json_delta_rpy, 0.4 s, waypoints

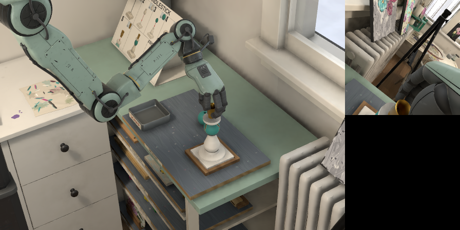R 597 -22 233, 1 0 -100, 5 -100 0, 32, tips 20 31 149, 30 81 150, 8 81 150, -13 48 80. Camera -182 -1265 1356, 36 70 -62, 87 -49 -5

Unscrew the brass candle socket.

{"arm": {"position": {"x": -0.1, "y": -0.2, "z": -0.8}, "rotation": {"roll": 0.4, "pitch": 0.3, "yaw": 1.2}, "grip": 0.18, "thumb": {"thumb_x": 0.0, "thumb_y": 3.7, "thumb_z": -0.4}, "index": {"index_x": 0.0, "index_y": -5.0, "index_z": 0.0}, "middle": {"middle_x": 0.0, "middle_y": -7.2, "middle_z": 0.0}, "ring": {"ring_x": 0.0, "ring_y": -0.1, "ring_z": -0.6}}}
